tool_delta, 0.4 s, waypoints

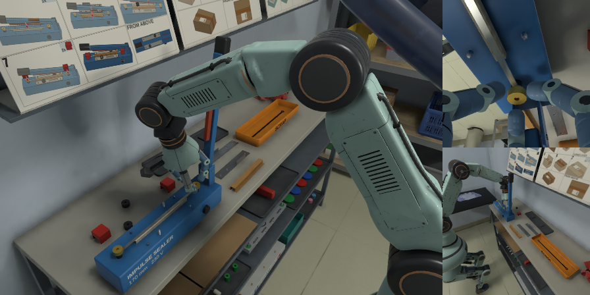R -63 553 648, 24 96 17, -9 -15 98, 25, tips 0 -21 146, 18 10 146, -18 10 146. Base. Camera 1489, 1 57 82, 100 -1 0

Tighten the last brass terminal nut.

R496498501476513412501t500499501i500500500m500500500 B500500500
